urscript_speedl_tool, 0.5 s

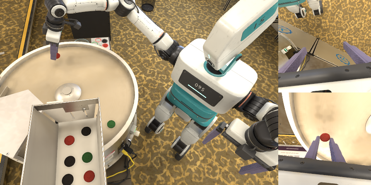R -351 658 611, -30 95 -3, 8 -1 -100, 33. L 335 576 136, 0 100 0, 74 0 -67, 128. Base. Camera 975, 8 84 53, 100 -9 0

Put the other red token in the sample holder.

speedl(in_tool([0.063, -0.221, -0.037, 0.16, 0.00, 0.52]), a=5) # right
rq_move(198) # right
speedl(in_tool([0.000, 0.000, 0.000, 0.00, 0.00, 0.00]), a=5) # left
rq_move(0) # left
set_base([0.000, 0.000, 0.000])
